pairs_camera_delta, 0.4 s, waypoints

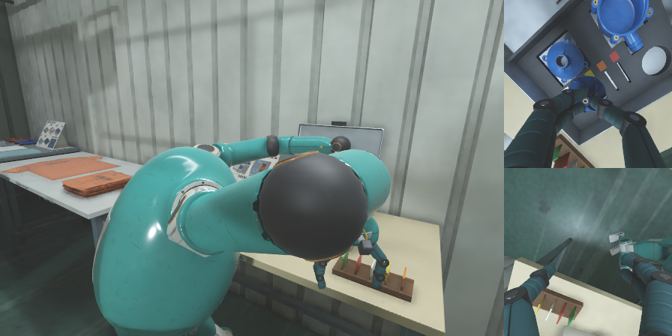R 200 231 553, -2 97 25, -100 -3 6, 96, tips 0 -57 146, 12 56 147, -12 56 147. L 316 143 1041, -3 96 29, 96 -6 28, 2, tips 0 10 145, 12 -8 146, -12 -10 146. Base. Camera 511, 1 -97 -25

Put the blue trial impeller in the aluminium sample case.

R: position x=+1 y=+0 z=+0 grip=+1 thumb thumb_x=+0 thumb_y=-1 thumb_z=+0 index index_x=+0 index_y=+1 index_z=+0 middle middle_x=+0 middle_y=+0 middle_z=+0 | L: position x=+0 y=+0 z=+0 rotation rx=+0.0 ry=+0.0 rz=+0.1 grip=-2 thumb thumb_x=+0 thumb_y=-9 thumb_z=-4 index index_x=+0 index_y=+6 index_z=-2 middle middle_x=+0 middle_y=+8 middle_z=-3 | base forward=+59 left=-58 turn_left=+5.8
